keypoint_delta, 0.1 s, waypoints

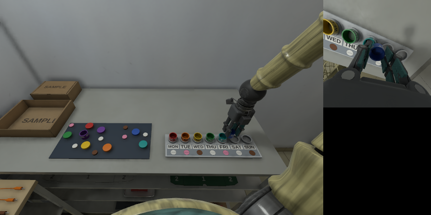R 331 550 441, -2 100 -1, 100 2 10, 36. Base. Head -24 42. Camera 638, 0 67 74, 100 0 0

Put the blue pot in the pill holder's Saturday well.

R526510500515501502496498501 B500500500 E501500
